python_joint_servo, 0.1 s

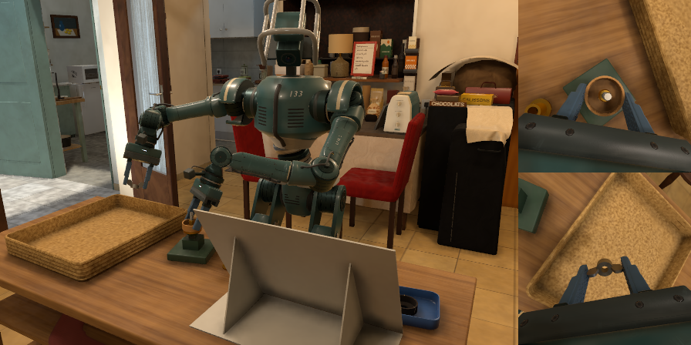R joints 63 66 -62 110 -117 75 -6, 517 -319 179, 47 2 -88, 66 -67 34, 51. L joints 57 4 -64 80 -142 79 31, 546 -75 103, 40 -26 -88, -53 -85 0, 57. Torso joints 411. Base. Camera 1474 671 598, -84 -47 -28, -48 87 -2
right.servo_j([1.103, 1.148, -1.078, 1.923, -2.035, 1.312, -0.105])
right.gripper.move(0.051)
left.servo_j([0.998, 0.074, -1.109, 1.399, -2.477, 1.384, 0.542])
left.gripper.move(0.057)
torso.move(0.411)
base.move(0.000, 0.000, 0.000)

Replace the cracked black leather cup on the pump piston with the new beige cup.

right.gripper.move(0.041)
left.gripper.move(0.072)
